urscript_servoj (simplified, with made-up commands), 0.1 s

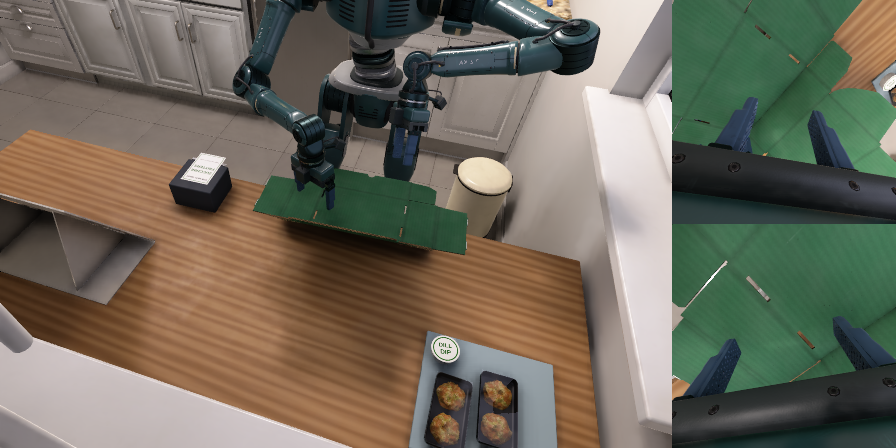R joints 39 15 -56 88 -137 96 -100, 438 -50 840, 0 6 -100, 43 90 5, 100. L joints 94 46 -113 137 52 -79 38, 377 156 980, 43 3 -90, 78 49 39, 56. Torso joints 469. Base. Camera 1184 208 1621, -64 -17 -75, -29 96 3
right: servoj([0.6850, 0.2700, -0.9859, 1.5416, -2.3974, 1.6790, -1.7530])
right: rq_move(22)
left: servoj([1.6484, 0.7943, -1.9728, 2.3847, 0.9026, -1.3706, 0.6643])
left: rq_move(126)
set_torso([0.469])
set_base([0.000, 0.000, 0.0000])

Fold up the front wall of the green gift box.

right: servoj([0.7436, 0.1969, -1.0857, 1.4866, -2.4249, 1.6563, -1.9163])
left: servoj([1.5290, 0.7210, -2.1397, 2.4634, 0.6051, -1.4226, 0.6651])
set_base([0.000, 0.000, -0.0001])
